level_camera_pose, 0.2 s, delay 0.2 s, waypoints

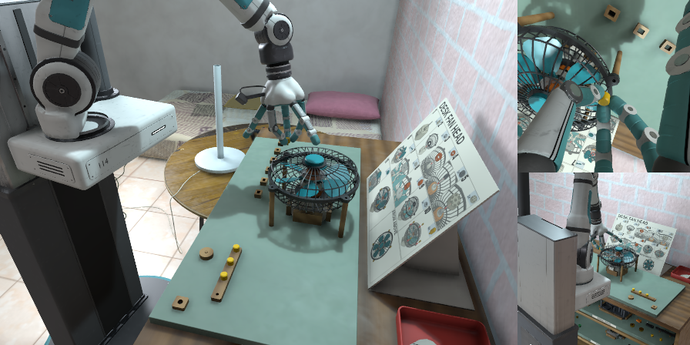R 71 392 812, 15 97 -16, 67 2 74, 9, tips 0 -13 147, 109 -35 133, 7 10 147, -7 10 146, -112 -36 129. Base. Camera 567, 0 52 85, 100 0 0
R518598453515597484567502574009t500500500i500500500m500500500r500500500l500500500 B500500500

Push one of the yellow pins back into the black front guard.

R518602453516598485567501574000t500510494i502500498m495493496r504495497
